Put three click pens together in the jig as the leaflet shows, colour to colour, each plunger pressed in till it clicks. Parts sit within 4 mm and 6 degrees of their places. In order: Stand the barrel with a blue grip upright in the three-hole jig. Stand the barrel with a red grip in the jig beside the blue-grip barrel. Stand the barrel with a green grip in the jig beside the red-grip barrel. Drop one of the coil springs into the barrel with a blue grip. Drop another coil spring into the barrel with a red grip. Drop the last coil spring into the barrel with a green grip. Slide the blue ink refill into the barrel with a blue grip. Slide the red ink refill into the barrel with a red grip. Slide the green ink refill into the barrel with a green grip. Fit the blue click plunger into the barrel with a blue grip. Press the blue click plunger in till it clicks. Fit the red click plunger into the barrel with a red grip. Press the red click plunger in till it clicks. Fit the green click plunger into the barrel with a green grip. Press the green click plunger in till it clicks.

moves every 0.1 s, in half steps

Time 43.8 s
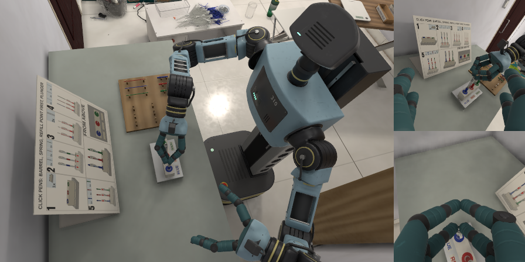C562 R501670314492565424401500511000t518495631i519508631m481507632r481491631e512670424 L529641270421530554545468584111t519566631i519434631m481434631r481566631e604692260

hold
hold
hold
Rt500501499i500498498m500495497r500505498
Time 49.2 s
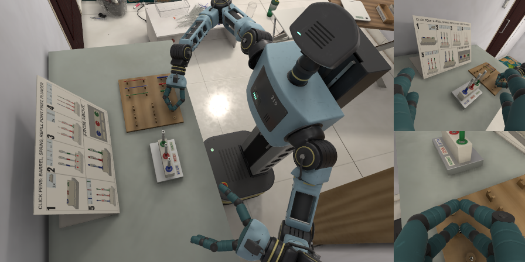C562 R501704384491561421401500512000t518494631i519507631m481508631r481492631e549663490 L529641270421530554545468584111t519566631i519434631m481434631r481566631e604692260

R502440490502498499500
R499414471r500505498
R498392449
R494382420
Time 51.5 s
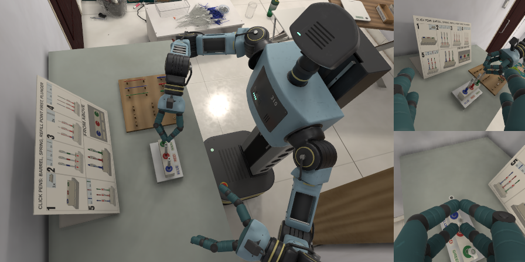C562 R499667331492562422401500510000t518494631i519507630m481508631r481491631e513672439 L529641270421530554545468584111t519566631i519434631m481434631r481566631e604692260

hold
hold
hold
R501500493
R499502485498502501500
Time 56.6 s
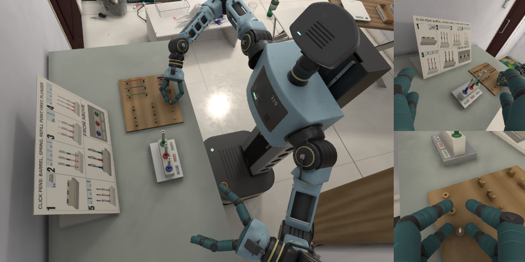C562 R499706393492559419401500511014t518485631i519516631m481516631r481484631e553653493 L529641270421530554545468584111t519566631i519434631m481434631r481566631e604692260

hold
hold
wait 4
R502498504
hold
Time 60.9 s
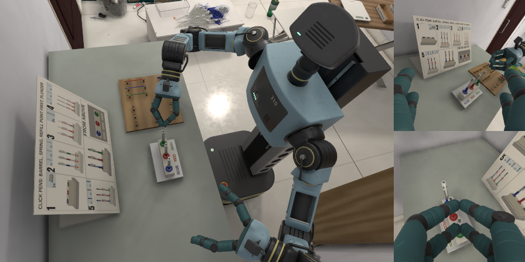C562 R495666344491559420401500511000t518494630i519507631m481508630r481495630e517675450 L529641270421530554545468584111t519566631i519434631m481434631r481566631e604692260

hold
hold
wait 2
Rt500499501i500499500m500500501r500500501
Rt500485505i500514504m500514505r500485505
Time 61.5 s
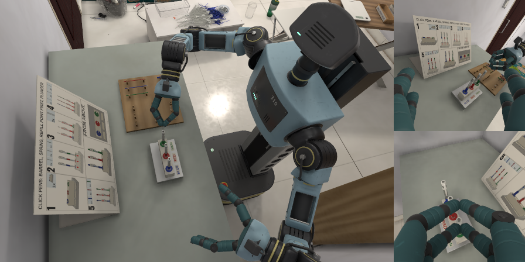C562 R495666344491559420401500511000t518493631i519507631m481508630r481494630e517675451 L529641270421530554545468584111t519566631i519434631m481434631r481566631e604692260

Rt500462505i500530506m500534506r500468507
Rt500454502i500544503m500546503r500453503
Rt500456497i500541500m500546498r500451498
Rt500472495i500534496m500533495r500464495
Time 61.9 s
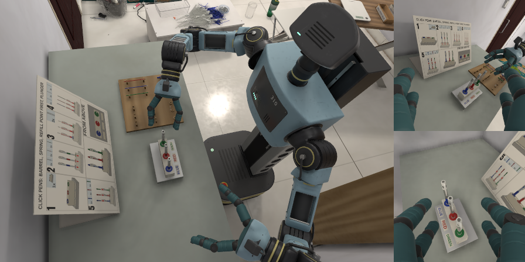C562 R495666344491559420401500511078t518449635i519544636m481547636r481454636e517675451 L529641270421530554545468584111t519566631i519434631m481434631r481566631e604692260

Ri500523495r500480495
Ri500513496
hold
R504502507500502500500t500511500i500491499m500489499r500510499
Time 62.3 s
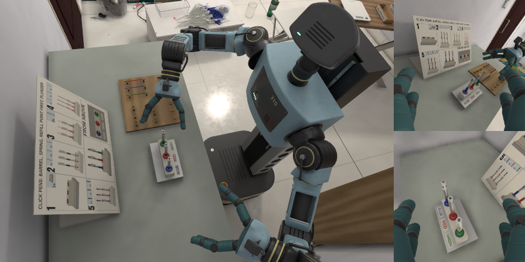C562 R495666344491559420401500511111t518435631i519565631m481565632r481435632e517675451 L529641270421530554545468584111t519566631i519434631m481434631r481566631e604692260

R504506516501506497500
R505510527501516493500t500510499i500489499r500510499
R507516535501532484500t500509499i500490499m500490499r500510499
R509520538500550473500t500510500i500489500m500489500r500511500
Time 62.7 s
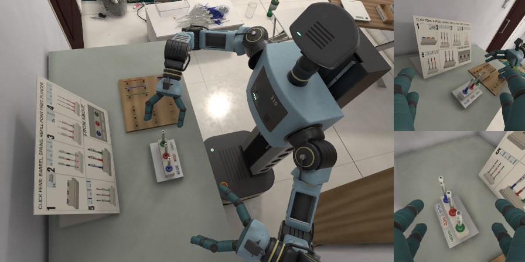C562 R495668347487560421402504520089t518447631i519553631m481553631r481446631e519675454 L529641270421530554545468584111t519566631i519434631m481434631r481566631e604692260

R510524542500566464500t500512494i500488494m500489495r500512495
R510528545501578459500t500512488i500487488m500488489r500512489
R511530544501586454500t500517482i500483483m500485484r500515484
R510530545500590453500t500514485i500485485m500485484r500515484
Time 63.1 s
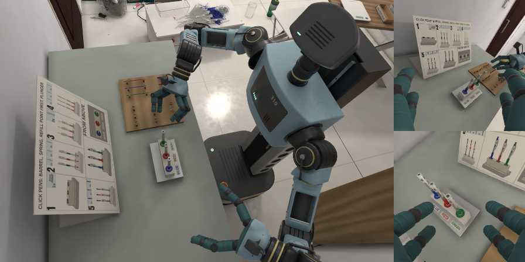C562 R496673355469565431423525558057t519464621i519537622m481538623r481462623e521675459 L529641270421530554545468584111t519566631i519434631m481434631r481566631e604692260

R510530545500592453500t500511489i500488488m500488487r500512487
R509532543502594452500t500509494i500491492m500491491r500509491
R507532544502594452500t500509497i500492495m500492495r500509495
R509532543502592452500t500509499i500491498m500490498r500510498e481492463
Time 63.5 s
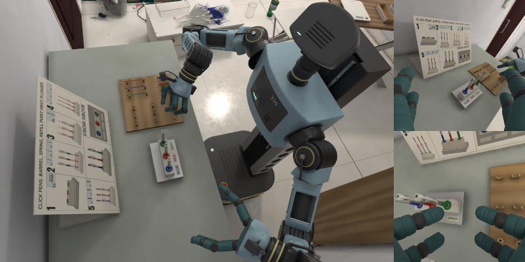C562 R497679363457577452474540588030t519478610i519524610m481525610r481475610e519676455 L529641270421530554545468584111t519566631i519434631m481434631r481566631e604692260

R509532543502592452500i500494499m500491499r500509499e478466480
R507534544502592452500i500495500m500495500r500505500e478444493
R504534543504592451500t500501499i500498499m500499499r500501499e479428502
R504534543504592451500t500503498i500496498m500497498r500503498e483422506
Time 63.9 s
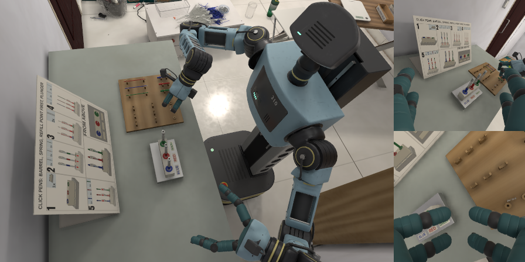C562 R498685370462589476534538586018t518484609i519518609m481518609r481483609e516668453 L529641270421530554545468584111t519566631i519434631m481434631r481566631e604692260

R505532545502592452500t500501500i500498500m500498500r500502500e490428512
R505532545500592453500e497448511
R502534544500590453500t500499501r500500501e501468511
R502534539499582455500e504486512
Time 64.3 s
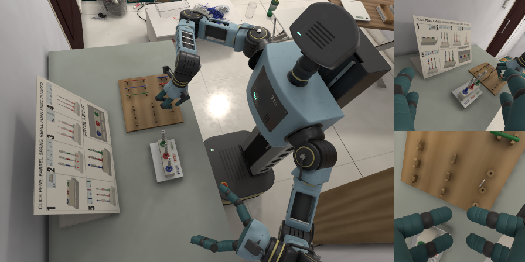C562 R499692378481598494582520554015t518485609i519516609m481516609r481484609e515658455 L529641270421530554545468584111t519566631i519434631m481434631r481566631e604692260

R501532538500570462500
R503530532501554472500
R504528525502534481500
R505524518502518490500
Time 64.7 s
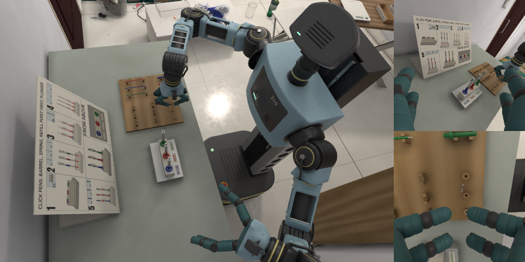C562 R499697383499600498598502521015t518484609i519516609m481516609r481484609e516659458 L529641270421530554545468584111t519566631i519434631m481434631r481566631e604692260

R503514510
hold
hold
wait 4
R502498499
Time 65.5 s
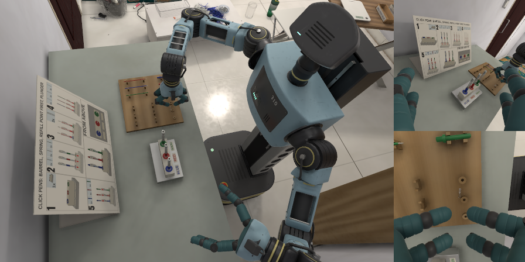C562 R499699385500600499598500518015t518484609i519516609m481516609r481484609e516660458 L529641270421530554545468584111t519566631i519434631m481434631r481566631e604692260

hold
hold
hold
R501510502
R501522502
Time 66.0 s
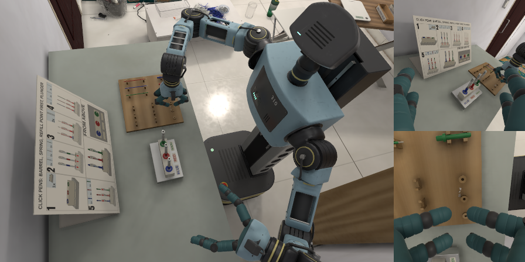C562 R499699384500600499598500518015t518484609i519516609m481516609r481484609e516660458 L529641270421530554545468584111t519566631i519434631m481434631r481566631e604692260

R501540502
R501552502
R502552504
R504542503
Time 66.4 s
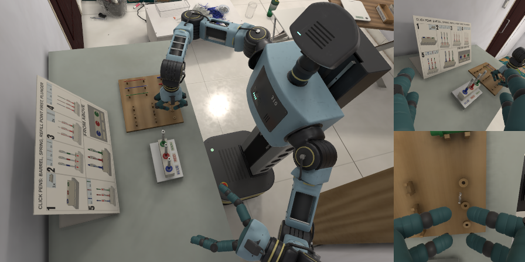C562 R499707384501600499598500518015t518484609i519516609m481516609r481484609e517663459 L529641270421530554545468584111t519566631i519434631m481434631r481566631e604692260

hold
R503510501
R501502502
hold
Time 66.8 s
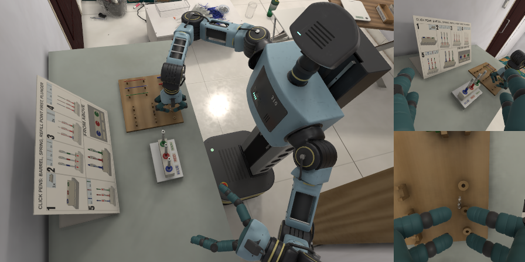C562 R499710384500600499598500518015t518484609i519516609m481516609r481484609e518664459 L529641270421530554545468584111t519566631i519434631m481434631r481566631e604692260

hold
R501506502
R502514504500502500500
R502524504
R502526504498504501500
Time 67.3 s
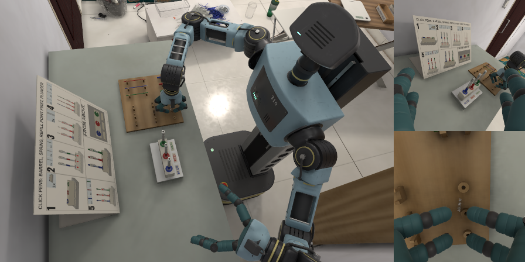C562 R499712385500600499598500518015t518484609i519516609m481516609r481484609e518665459 L529641270421530554545468584111t519566631i519434631m481434631r481566631e604692260

R501526502
R501522502
R501516502500502500500
hold
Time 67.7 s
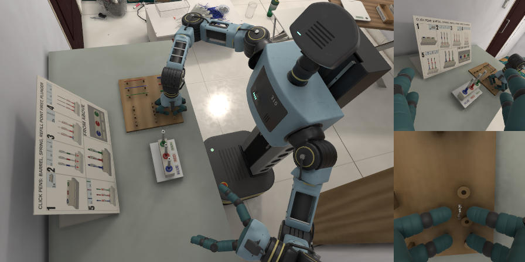C562 R499716385500600498599500516015t518484609i519516609m481516609r481484609e518666460 L529641270421530554545468584111t519566631i519434631m481434631r481566631e604692260

hold
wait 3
R501500502
R501502502
hold
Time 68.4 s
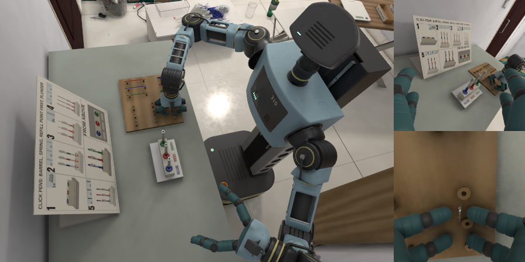C562 R499717385500600498599500516015t518484609i519516609m481516609r481484609e518667460 L529641270421530554545468584111t519566631i519434631m481434631r481566631e604692260

R501504502
hold
hold
R503502501
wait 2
Rt500505500i500495500m500495500r500505500
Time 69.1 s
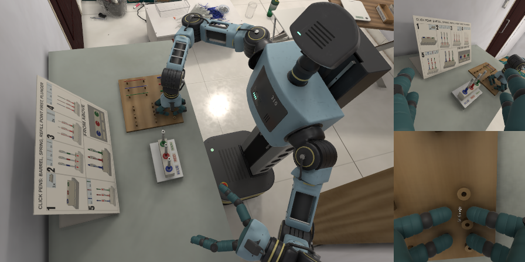C562 R499717385500600498599500516015t518484609i519515609m481516609r481484609e518667460 L529641270421530554545468584111t519566631i519434631m481434631r481566631e604692260

hold
R501502502m500495500r500505500
Rt500505500i500496500m500495500r500505500
Ri500496501m500495500r500505500
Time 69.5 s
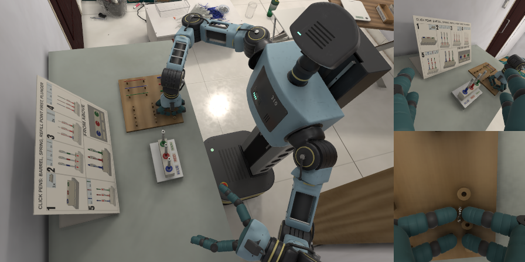C562 R499718385500600498599500516003t518491608i519510608m481510609r481490609e518667460 L529641270421530554545468584111t519566631i519434631m481434631r481566631e604692260

Rt500504501i500496501m500495500r500505500
Rt500504501i500496501m500495500r500505500
R501502502t500500501i500500501m500499500r500501500
Rt500501499i500498498m500497498r500503498
Rt500501498i500497497m500497497r500503497
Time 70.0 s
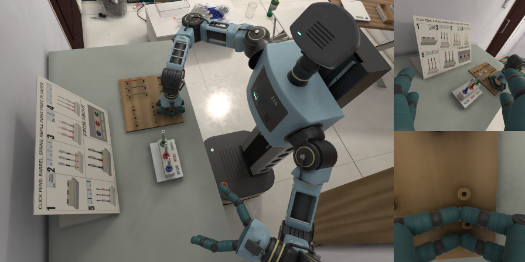C562 R499717385500600498599500516000t518494609i519507609m481506609r481493609e518667460 L529641270421530554545468584111t519566631i519434631m481434631r481566631e604692260

Rt500502499i500496498m500496497r500504497
hold
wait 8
R501496502
R501492502
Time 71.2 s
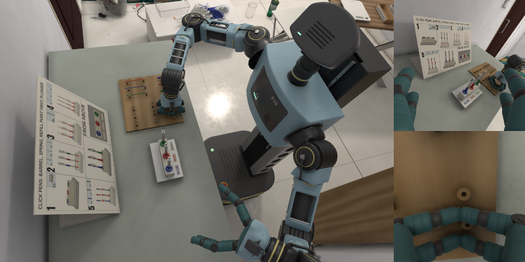C562 R499717385500600499599500516000t518494608i519506608m481506609r481494609e518667460 L529641270421530554545468584111t519566631i519434631m481434631r481566631e604692260

R501486502
R503482501
R503478501
R503478501
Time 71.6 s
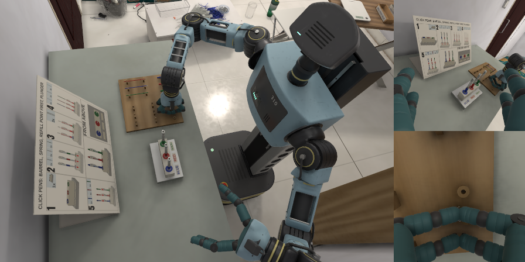C562 R499715385500600498599500516000t518494609i519506609m481506609r481494609e518666460 L529641270421530554545468584111t519566631i519434631m481434631r481566631e604692260

R501480502
R501484502
R501490502
hold
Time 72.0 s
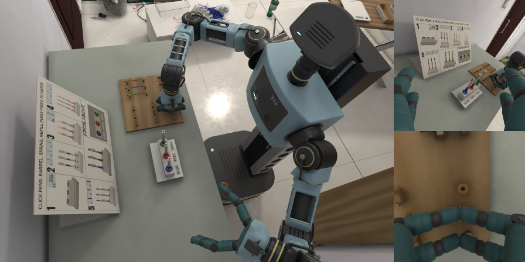C562 R499712385500600498599500516000t518494609i519506609m481506609r481494609e518665460 L529641270421530554545468584111t519566631i519434631m481434631r481566631e604692260

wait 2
Rm500499501r500501501
Rm500503502r500497502
hold
Rm500503502r500497502
Rm500503502r500497502
Rm500503502r500497502
Rm500503502
hold
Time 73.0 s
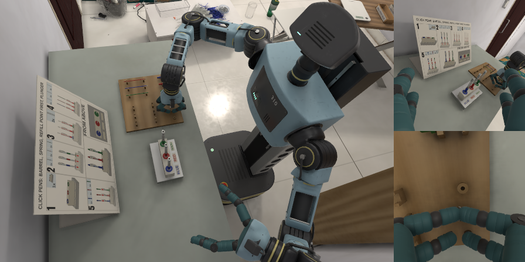C562 R499712385500600498599500516000t518494609i519506609m481512613r481489612e518665460 L529641270421530554545468584111t519566631i519434631m481434631r481566631e604692260

hold
Rm500499501r500501501
Rm500501501r500499501
hold
Rm500502501r500498501
hold
Rr500499501
Rm500501501r500499501
hold
hold
Rm500499501r500501501
Rm500501501r500499501
hold
Rm500502501r500498501
hold
Rm500501501r500499501
Rm500501501
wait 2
Rm500499501r500501501
Rm500501501r500499501
hold
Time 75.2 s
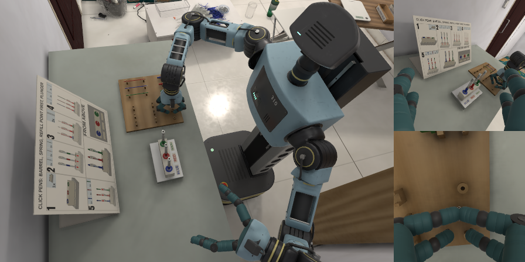C562 R499712385500600498599500516000t518494609i519506609m481516618r481484617e518665460 L529641270421530554545468584111t519566631i519434631m481434631r481566631e604692260

Rm500502501r500498501
hold
hold
Rm500501501r500499501
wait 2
R501494502500494500500
R501490502500488500500
R500480500500478500500
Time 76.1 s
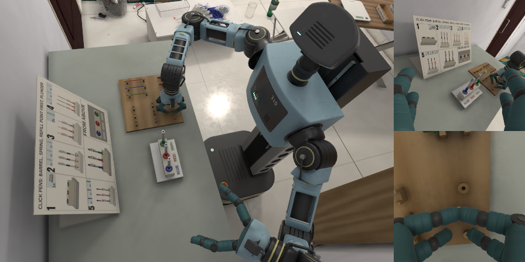C562 R499711385500600498598500519000t518494609i519506609m481517619r481483618e518665460 L529641270421530554545468584111t519566631i519434631m481434631r481566631e604692260

R500474500500468500500
R500464500500454500500
R501456497500444500500
R500450496500436500500
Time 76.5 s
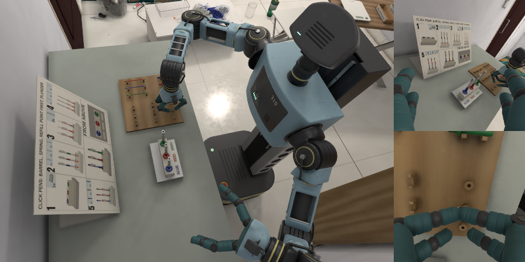C562 R499706384501600499591500542000t518494609i519506609m481518619r481483618e517662459 L529641270421530554545468584111t519566631i519434631m481434631r481566631e604692260

R498446492500434500500
R497446490500432500500
R496446488500432500500
R495448487500432500500e487462480
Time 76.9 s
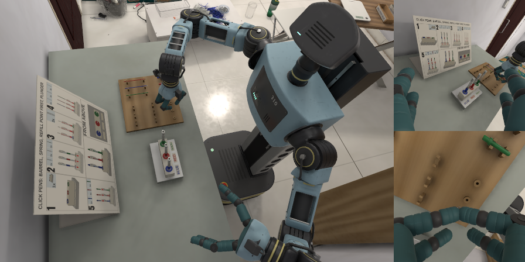C562 R499697383501600499567500574000t518494609i519506609m481518619r481483618e515659456 L529641270421530554545468584111t519566631i519434631m481434631r481566631e604692260

R496448484500432500500e487452480
R495450482501432502500e487446480
R494450480501432506500e491452478
R493452479502432512500e491464473
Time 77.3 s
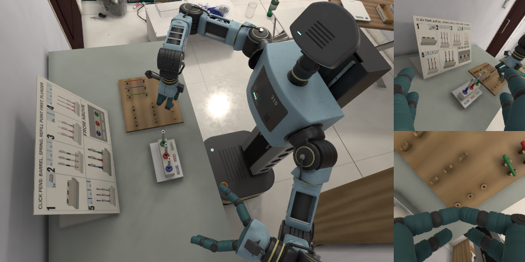C562 R498688379501600500532500595000t518494609i519506609m481518619r481483618e513650452 L529641270421530554545468584111t519566631i519434631m481434631r481566631e604691260

R495454478503434519500e492478475
R496458475501436524500
R496458475501438529500
R496462475497440533500
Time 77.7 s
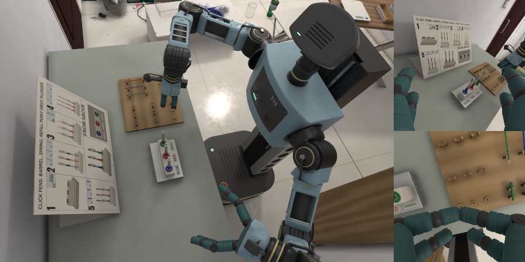C562 R496680375488599499493500600000t518494609i519506608m481518619r481483618e512647449 L529641270421530554545468584111t519566631i519434631m481434631r481566631e604692260

R496464475493442535500
R498468474490442537500
R498470474486444539500
R498472474482446539500
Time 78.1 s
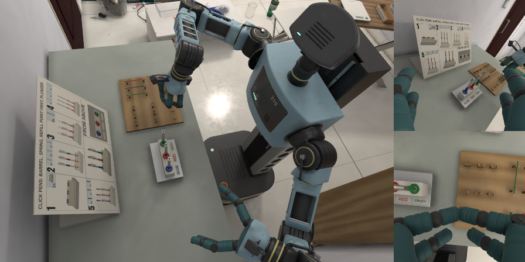C562 R495675370469594486459500591000t518494609i519506609m481518619r481483618e513645451 L529641270421530554545468584111t519566631i519434631m481434631r481566631e604692260

R498474474479446538500
R497476472475448538500
R495478473471448535500
R495480473467448533500
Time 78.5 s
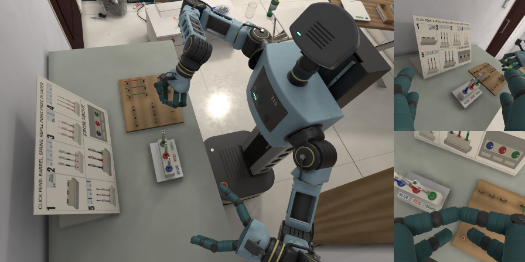C562 R494670364458582462433500574000t518494609i519506609m481518619r481483618e516648458 L529641270421530554545468583111t519566631i519434631m481434631r481566631e604692260

R497482472465448532500
R498486470461448529500
R498488470459448526500
R497490468457448522500
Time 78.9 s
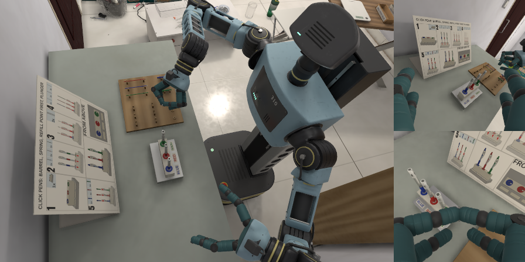C562 R494667358462564433413500550000t518494609i519506608m481518619r481483618e521654468 L529641270421530554545468584111t519566631i519434631m481434631r481566631e604692260

R497492468456448520500
R496494466455448517500
R496498466453448513500
R496500466450450508500
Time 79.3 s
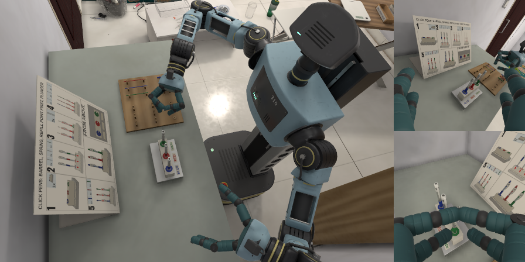C562 R494666351482541411402500520000t518494609i519506608m481518619r481483618e525661472 L529641270421530554545468584111t519566631i519434631m481434631r481566631e604692260

R493502465451450505500
R494504463453450500500
R496504462453450497500
R500506464460456496500
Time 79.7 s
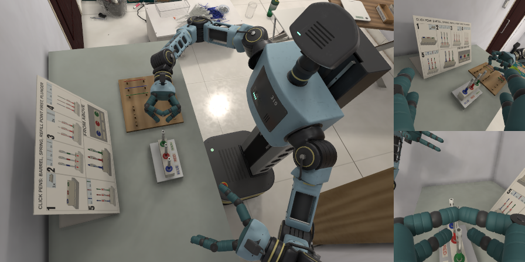C562 R494666344510516402401500490000t518494609i519506608m481518619r481483618e524675464 L529641270421530554545468584111t519566631i519434631m481434631r481566631e604692260

R504506469466464495500
R507506474478476496500
R507506478
hold
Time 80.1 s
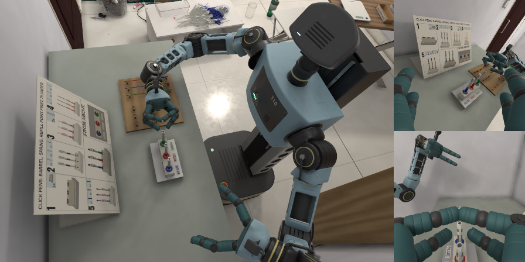C562 R495667339527501404404500473000t518494609i519506609m481518619r481483618e523685453 L529641270421530554545468584111t519566631i519434631m481434631r481566631e604692260

hold
R503500501
hold
hold
R501506502
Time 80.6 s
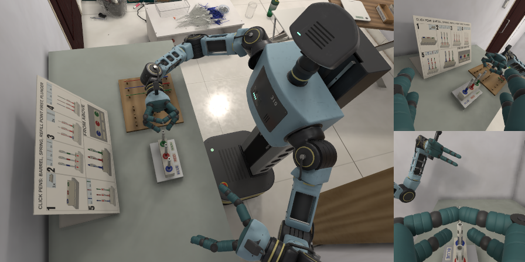C562 R495667338527500404404500473000t518494609i519506609m481518619r481483618e523685453 L529641270421530554545468584111t519566631i519434631m481434631r481566631e604692260

R501516502
R501524502
R503528501
R503530501
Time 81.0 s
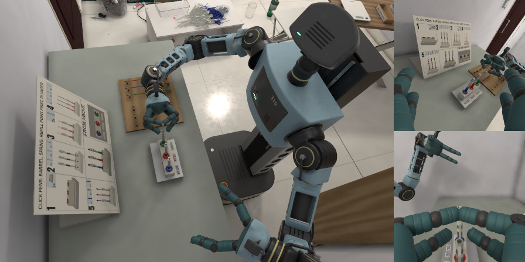C562 R495671338527500404404500473000t518494609i519506609m481518619r481483618e524687453 L529641270421530554545468584111t519566631i519434631m481434631r481566631e604692260

R503530501
R501526502
R501520502
R502516504
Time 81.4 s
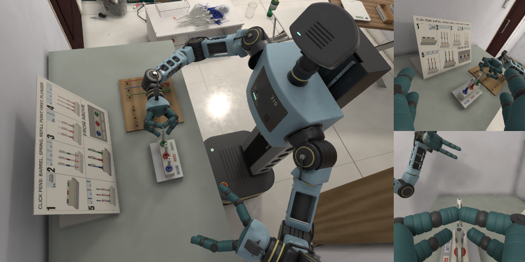C562 R495675338527500404404500473000t518494609i519506609m481518619r481483618e525689452 L529641270421530554545468584111t519566631i519434631m481434631r481566631e604692260

R502514504
R501512502
R501512502
R503512501
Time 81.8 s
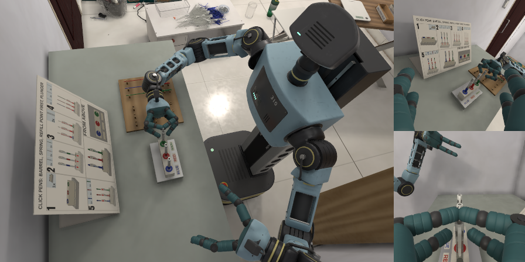C562 R495678338527500404404500473000t518494609i519506609m481518619r481483618e526690452 L529641270421530554545468584111t519566631i519434631m481434631r481566631e604692260

R501510502
R501506502
hold
hold
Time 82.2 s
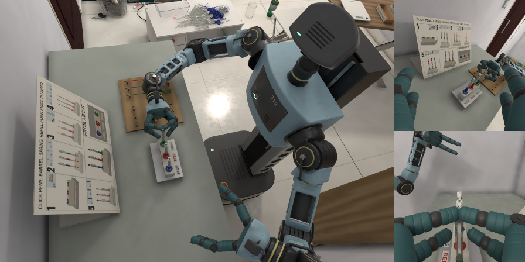C562 R495679338527500404404500473000t518494609i519506609m481518619r481483618e526690452 L529641270421530554545468584111t519566631i519434631m481434631r481566631e604692260

hold
Rt500501499i500499499
Rt500499500i500501500
Rt500497500i500503500m500503500r500497500
Rt500494500i500506500m500505499r500495499
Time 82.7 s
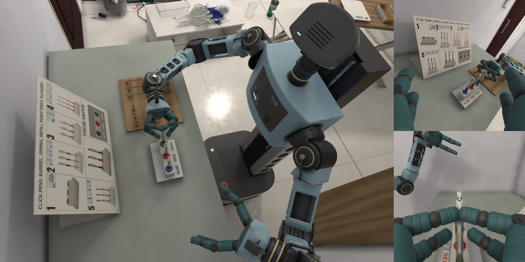C562 R495679338527500404404500473000t518493609i519507609m481519619r481482618e526690452 L529641270421530554545468584111t519566631i519434631m481434631r481566631e604692260

Rt500489500i500512500m500509496r500492496
Rt500485500i500516500m500509493r500491493
Rm500504492r500495493
Ri500508500m500500494r500499495
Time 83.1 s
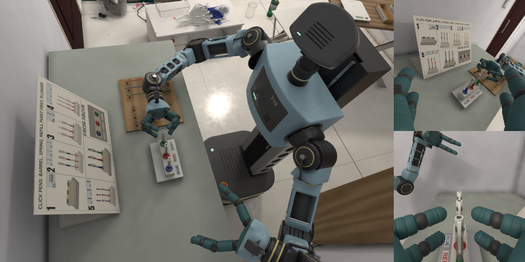C562 R495679338527500404404500473027t518478609i519522609m481526612r481474612e526690452 L529641270421530554545468584111t519566631i519434631m481434631r481566631e604692260

R504494503m500498496r500502497
R502486504i500501500m500498498r500502498
R499472507e492482506
R498456514m500499499r500501499
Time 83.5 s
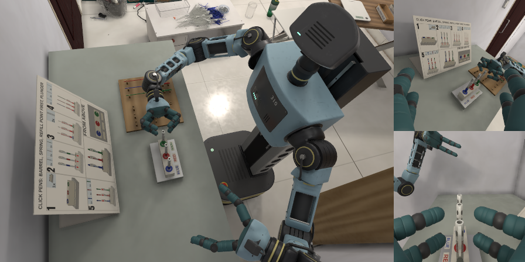C562 R495677339527500404404500473030t518477609i519523609m481524610r481476610e526689452 L529641270421530554545468584111t519566631i519434631m481434631r481566631e604692260

R496446527
R492444542
R489450553
R487460558
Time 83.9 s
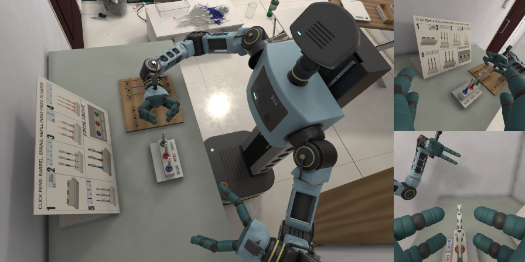C562 R493668346527501404404500473030t518477609i519523609m481524609r481476609e525685457 L529641270421530554545468584111t519566631i519434631m481434631r481566631e604691260

R489470553
R491480543
R495488530
hold
